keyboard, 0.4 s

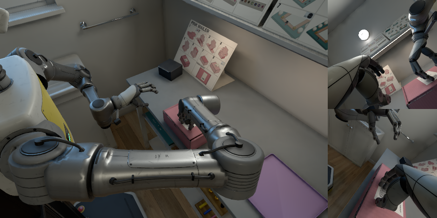R 56 739 627, 0 100 1, -50 0 87, 33, tips 15 26 134, 25 74 135, 7 75 135, -12 76 132. L -107 650 720, 67 63 40, -54 78 -32, 64, tips 12 -11 134, 25 -91 135, 7 -91 136, -12 -92 131. Base. Camera 1637, -5 71 70, 100 7 0

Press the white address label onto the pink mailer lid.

R> a1 f6 x1 thumb 0 1 0 L> a8 r5 w9 k1 j1
